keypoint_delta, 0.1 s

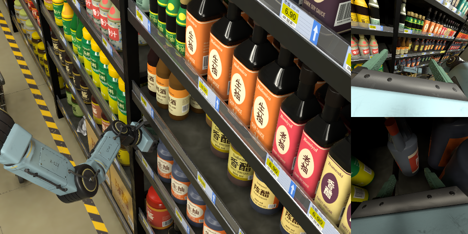R -27 1285 1329, 73 53 43, 52 -2 -86, 76. L -614 724 1262, 100 7 -7, -7 0 -100, 110. Camera 1356, 1 66 75, 100 -1 0

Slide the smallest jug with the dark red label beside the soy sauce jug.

R520502513500501500501501501 L500500500
